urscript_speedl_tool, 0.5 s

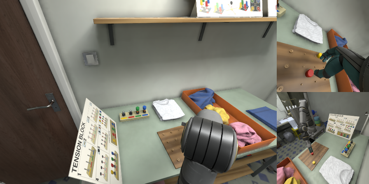R 318 576 458, 0 100 0, 34 0 94, 37, tips 13 15 104, 20 64 105, 5 64 106. Base. Camera 1483, 0 56 83, 100 0 0

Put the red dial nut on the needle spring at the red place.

speedl(in_tool([-0.009, -0.005, 0.052, 0.00, 0.01, -0.03]), a=5)
rq_move(139)
set_thumb([0.000, 0.000, 0.000])
set_index([0.000, 0.000, 0.000])
set_middle([0.000, 0.000, 0.000])
set_base([0.000, 0.000, 0.000])
